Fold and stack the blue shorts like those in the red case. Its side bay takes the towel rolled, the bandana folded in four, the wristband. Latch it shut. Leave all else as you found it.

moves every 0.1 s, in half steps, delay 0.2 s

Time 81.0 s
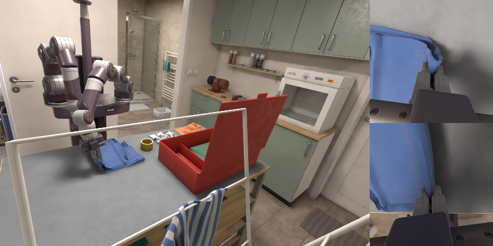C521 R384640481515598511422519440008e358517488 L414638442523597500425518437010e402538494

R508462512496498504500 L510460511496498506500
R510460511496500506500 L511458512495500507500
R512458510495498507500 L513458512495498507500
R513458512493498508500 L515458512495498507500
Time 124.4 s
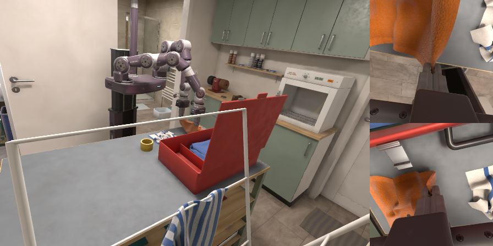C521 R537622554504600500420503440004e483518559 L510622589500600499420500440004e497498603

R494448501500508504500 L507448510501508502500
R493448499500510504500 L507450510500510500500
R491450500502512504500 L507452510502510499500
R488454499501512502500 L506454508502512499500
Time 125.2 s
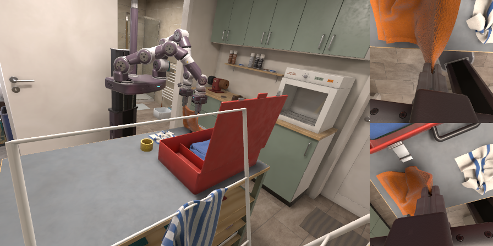C521 R534601554500600500412500453004e478504559 L513601593500600499412500453004e490482614

R477460494500522500500 L504462504502520499500
R474462493500522500500 L506464504501522497500
R473466491501522497500 L506466504501524497500
R471466492501524497500 L508466503501524497500
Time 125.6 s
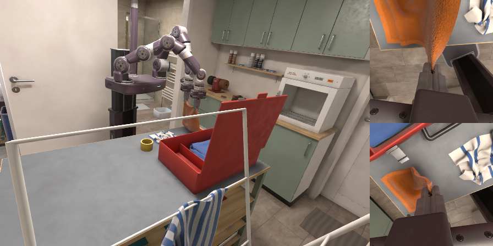C521 R530593553501600500406501466004e474496559 L515593594500600500406500465004e487477618

R472466494500524500500 L508466503502524499500
R472468494500524500500 L508468503499524498500
R471470496501524497500 L509470500499524498500
R471470496501522497500 L507472501501522497500
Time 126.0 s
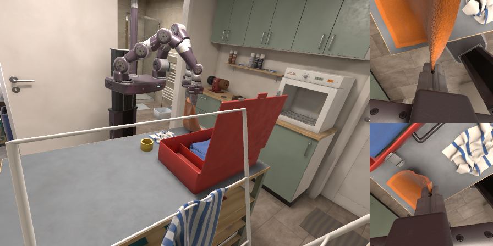C521 R525586551502600500402502482004e468488558 L517586595502600500402502482004e484473622

R474470497500522500500 L506472499501522497500
R474472497500522500500 L506472499501522497500
R474474497501522497500 L508474498501522497500
R475474499501520497500 L507474496499520498500
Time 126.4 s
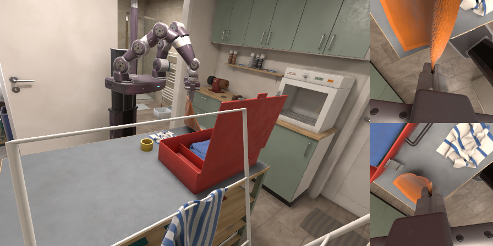C521 R520580551504600499400504499004e462482558 L519580595504600500400504499004e482471624

R475476499499520498500 L507474496498520496500
R476476501499520498500 L505476497500520496500
R474478502500520496500 L505478497500520496500
R476478501500520496500 L506480495498520496500
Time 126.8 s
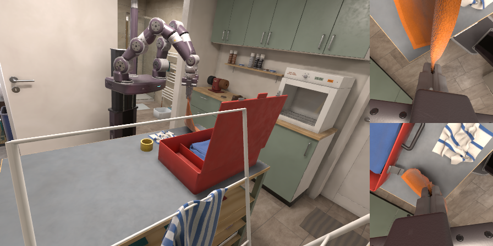C521 R515575550506600499401506514004e457476559 L521575594506600499401506514004e480469626

R476480501499520498500 L506480495498520496500
R479480502499518498500 L504480496500518496500
R479482502498518496500 L504482494500518496500
R479482504498516496500 L504484494498518496500
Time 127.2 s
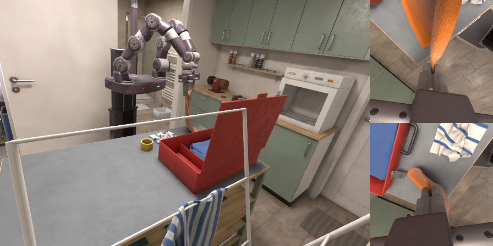C521 R510570551508600497404508528004e451472560 L523570593508600497404508528004e478468628

R479484504499516498500 L504484494498516496500
R481484503499516498500 L504484494498516496500
R481486503498516496500 L504486494499516498500
R482488505498514496500 L502488495499514498500
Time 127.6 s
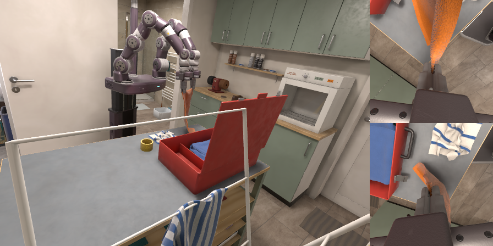C521 R506567551510599495409511540004e446469561 L524567592510599496409511539004e477467629

R482488505499514498500 L502488495498512496500
R484488504499514498500 L501488493498512496500
R486490503499512498500 L499490494499512498500
L498494496499508498500
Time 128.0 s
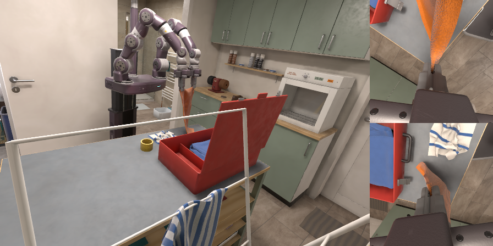C521 R503565552511599493414513549004e441466562 L525565590511599494413513548004e476466629

hold
R498498501
R498498501501502497500 L498498501
hold
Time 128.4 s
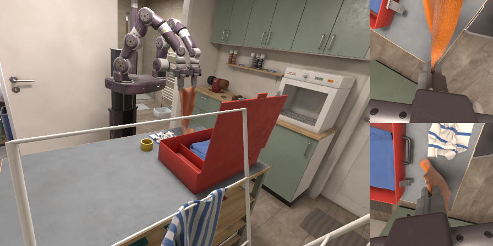C521 R502564552511599492416514552004e440466563 L525564589512599493416514552004e475466630

hold
hold
hold
R496498500
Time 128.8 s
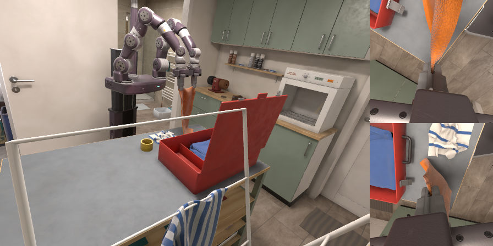C521 R502564552512599492416514553004e439465562 L525564590512599493416514552004e475466630

hold
hold
hold
hold
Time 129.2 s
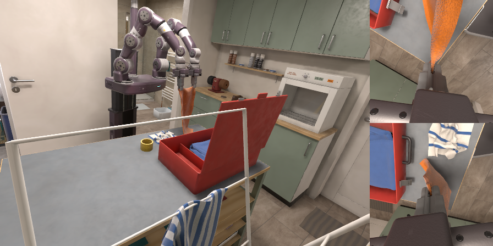C521 R501564552512599492416514553004e439465562 L525564589512599493416514552004e475466630

hold
hold
hold
hold
hold
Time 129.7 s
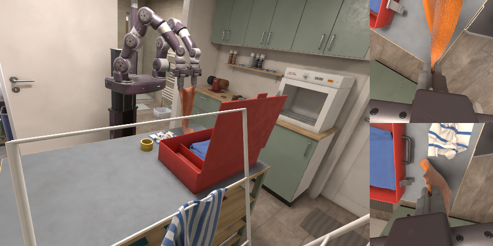C521 R501564552512599492416514553004e439465562 L525564589512599493416514552004e476466630

hold
hold
hold
hold
hold
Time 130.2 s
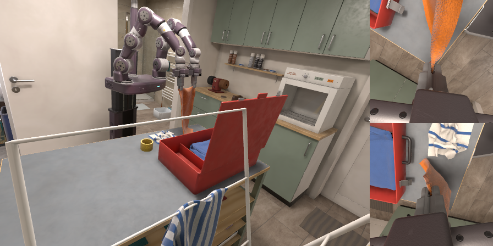C521 R501564552512599492416514553004e439465562 L525564589512599493416514552004e475466630

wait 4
R498496501
R498490501e503492501 L498492501e500494500
R498476501e502478499 L498476501e500480500
R496462502e502464499 L498460501e500464500
R496450500e498456501 L496450502e500454500
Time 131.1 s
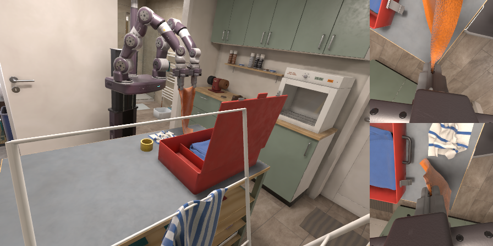C521 R502563552512599492416514553004e439465562 L525563590512599493416514552004e475466630

R497442499e496452500 L496442500e497452504
R498444501e498454501 L497446499e498454501
R498452501e502456499 L498452501e502456499
R498456501e503456501 L498454501e502456499
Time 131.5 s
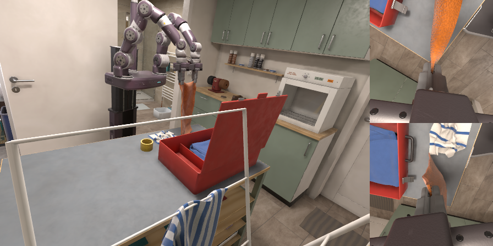C521 R501553552512599492416514553004e438456563 L525553590512599493416514552004e475457630

R498456501e503456501 L498456501e502456499
R496458502e503456501 L498458501e502456499
R496466500e506458499 L496466502e505458497
R496480500e506474499 L496480500e505472497
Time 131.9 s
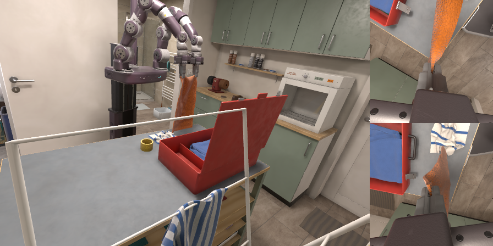C521 R502543552512599492416514553004e438446563 L525543590512599493416514552004e475447630

L497492499
hold
hold
hold
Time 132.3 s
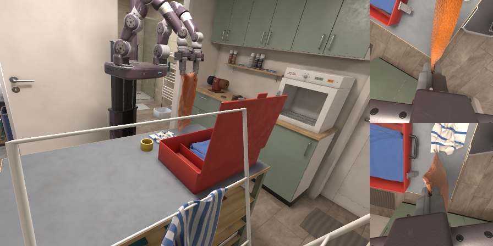C521 R501539552512599492416514553004e439440562 L525539590512599493416514552004e476441629

hold
hold
hold
hold
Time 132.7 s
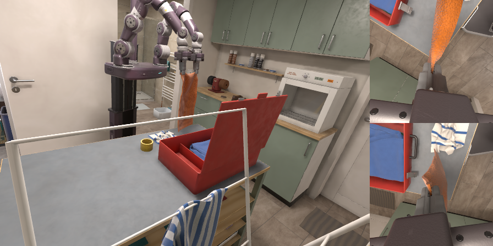C521 R501539552512599492416514553004e439440562 L525539589512599493416514552004e475441630

hold
hold
hold
hold
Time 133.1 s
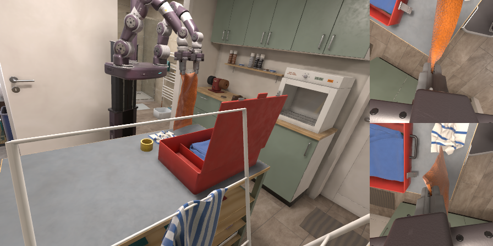C521 R501539552512599492416514553004e439440562 L525539589512599493416514552004e476441630

hold
B500498499
B500491496
B500482492
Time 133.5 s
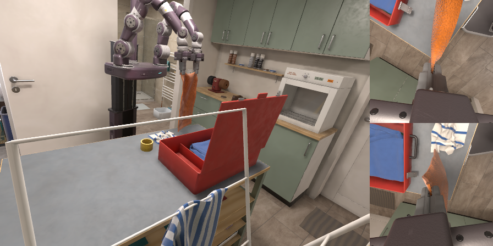C521 R501539552512599492416514553004e439440562 L525539590512599493416514552004e475441630

R493498495500500500500 B499472488
R490498489 B499464484
B498456481
B498449477
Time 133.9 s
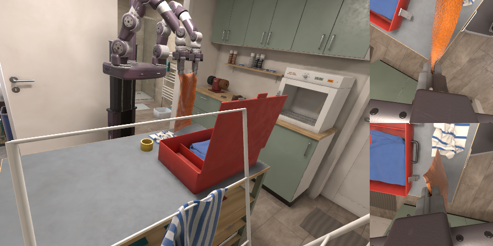C521 R497539546511599491417514554004e434440556 L522539583511599492417514554004e472441623

B498443474
B498438472
B497435471
B497432470
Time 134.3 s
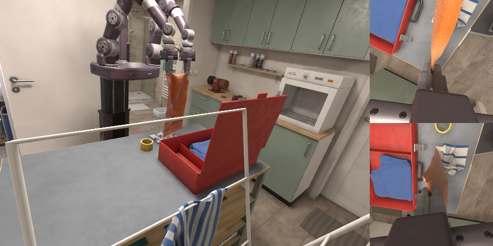C521 R479539522511599491421514560004e418440538 L507539557511599492421514559004e460441602

B497430469
B497430469
B496430469
B497432470
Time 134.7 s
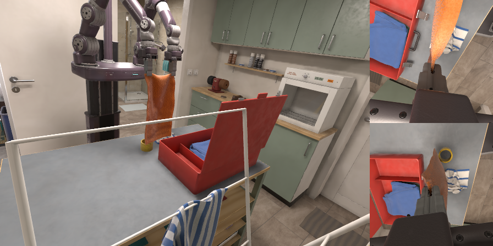C521 R454539494510599490427514566004e395440515 L485539526510599491426514566004e442441575

B497437472
B498441474
B498446476
B498453479
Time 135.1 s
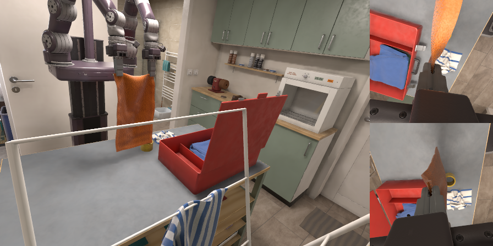C521 R426539467509599489433514573004e369440494 L459539496510599490432514572004e422441549

B498461482
B499469486
B500478490
B500487494
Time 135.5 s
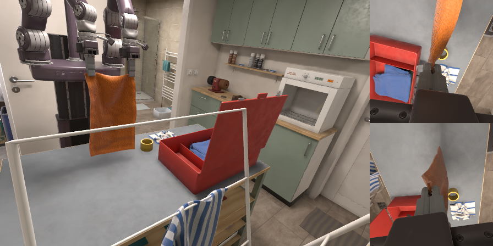C521 R405539449509599489438514577004e350440480 L439539477509599490437514577004e406441532

hold
hold
hold
hold
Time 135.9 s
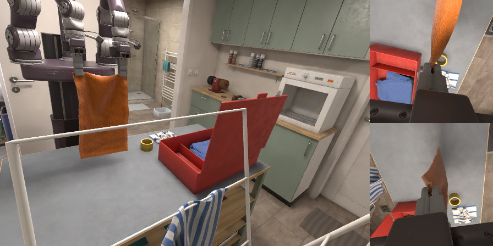C521 R398539444508599489439514578004e343440476 L433539471509599489439514578004e401441527

hold
hold
hold
hold
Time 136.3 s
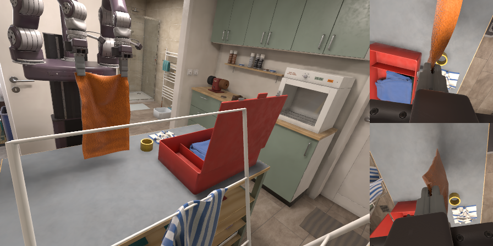C521 R399539445508599488439514578004e344440476 L434539472509599489439514578004e401441527

hold
hold
hold
hold
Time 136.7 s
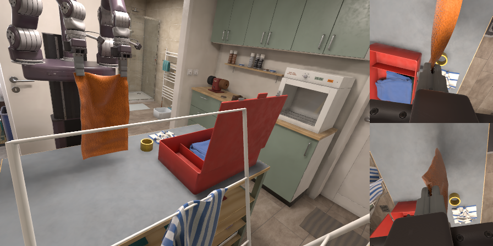C521 R398539445508599489439514578004e344440476 L434539472509599489439514578004e401441527

hold
hold
hold
hold
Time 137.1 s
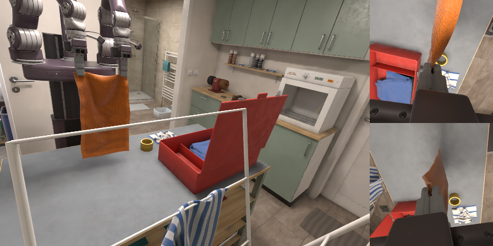C521 R398539445508599488439514578004e344440476 L434539472509599489439514578004e401441527

hold
hold
hold
hold
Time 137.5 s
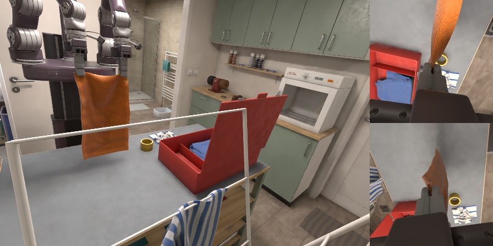C521 R399539445508599488439514578004e344440476 L434539472509599489439514578004e401441527

hold
hold
hold
hold
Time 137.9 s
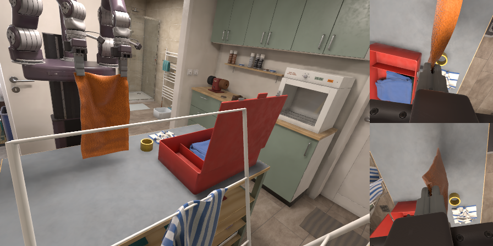C521 R399539445508599489439514578004e344440476 L434539472509599489439514578004e401441527

hold
hold
hold
hold
hold
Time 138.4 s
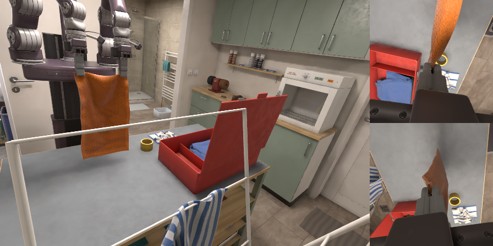C521 R398539445508599488439514578004e344440476 L434539472509599489439514578004e401441527

hold
hold
hold
hold
hold
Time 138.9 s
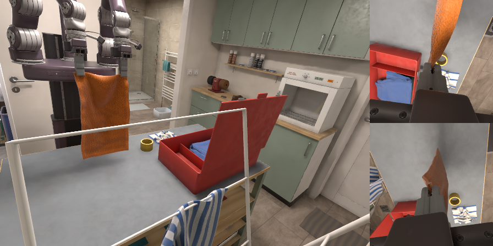C521 R399539445508599488439514578004e344440476 L434539472509599489439514578004e401441527

hold
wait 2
R502498490499500498500 L502498490499500498500
R508498476498500496500 L506498477497500499500
R511500468496502497500 L509498469496500497500
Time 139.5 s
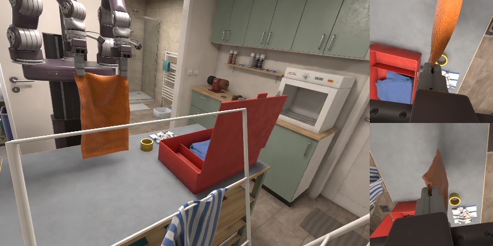C521 R399539445508599488439514578004e344440476 L434539472509599489439514578004e401441527

R510500466496502497500 L511500468496500497500
R510500466496500497500 L512500467496500497500
R511498468496500496500 L512500467496500496500
R511500468494500496500 L512500467496500496500
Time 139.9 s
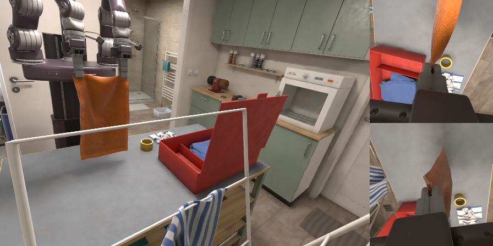C521 R401539438510599487440516578004e345442473 L436539465510599487439516577004e403443523

R512500465494502496500 L512500465494500496500
R513502464496502496500 L513502464494502496500
R514502462496500496500 L515504463496502496500
R516502461496500496500 L516504461496500496500
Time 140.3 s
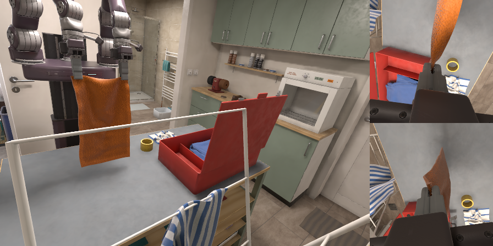C521 R404539430512598484440520578004e348444470 L439539457512598484439520577004e405445518

R516504461494500496500 L516504461494500496500
R516504461493500495500 L516504461493500495500
R518504460493500495500 L518504460493500495500
R518504460493500495500 L520504459493500495500
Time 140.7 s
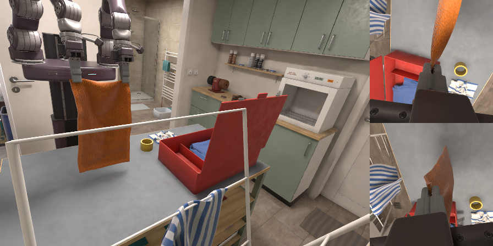C521 R408541421514597481441524577004e350446466 L443541448515597481440524576004e407448512

R520504459493500495500 L520504461493500495500
R521506458493500495500 L522506460492500493500
R522508455492500493500 L523508457492500493500
R525512452491500491500 L527512451492500493500
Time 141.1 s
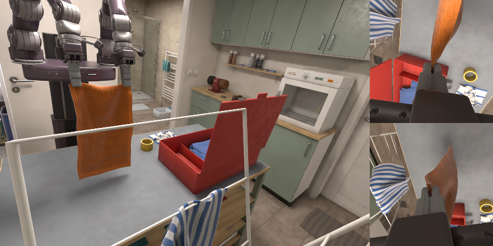C521 R412542412518596477441529575004e353450462 L447542439518596477440529575004e409452507

R529514447489502492500 L530516449491502491500
R531518446489502492500 L532520448489502492500
R530522449489500492500 L530522449489500492500
R526524458489500492500 L528524457489500492500
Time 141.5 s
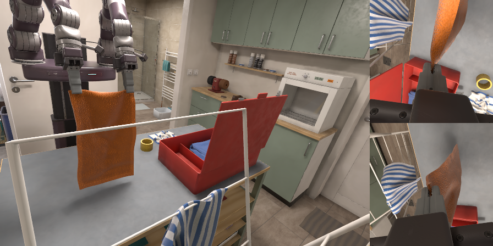C521 R418545401522593471443536574004e357456456 L454546428522593472443536574004e412458500

R520526468492500493500 L520526468492500493500
R506530486 L507530487
R494532505500500500500 L494532505
R481536525504500503500 L480536523504500503500
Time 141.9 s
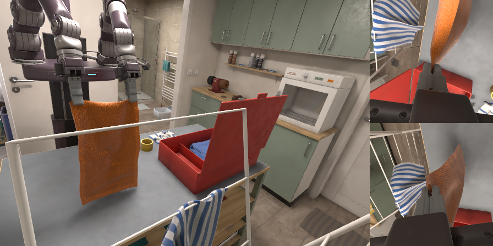C521 R423551392526590466445543572004e362463451 L459552419526591467444542571004e416466494

R470540538508500507500 L470538538508500507500
R469540540511500508500 L467540541512500510500
R470540538511500508500 L470540538512500510500
R472540534512500510500 L471542535512500510500
